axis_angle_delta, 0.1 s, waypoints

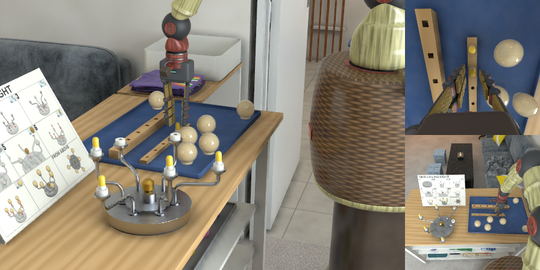R 569 -211 919, 0 1 -100, -95 31 1, 30. Base. Camera 436 1673 1602, 3 -93 -36, -100 -3 0

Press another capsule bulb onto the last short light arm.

position: -0.1 0.0 -0.9; rotation: -0.11 -0.27 0.96 0.5
base: 0.1 0.0 0.0
